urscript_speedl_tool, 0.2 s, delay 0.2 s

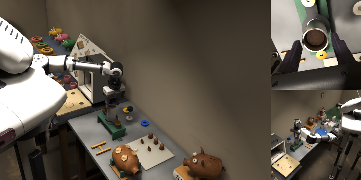R -56 834 1165, -6 100 8, 82 0 57, 53. Base. Camera 1012, 4 53 85, 100 -8 0

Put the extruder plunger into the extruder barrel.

speedl(in_tool([0.028, 0.200, 0.008, -0.02, -0.12, 0.00]), a=5)
rq_move(133)
set_base([0.000, 0.000, 0.00])
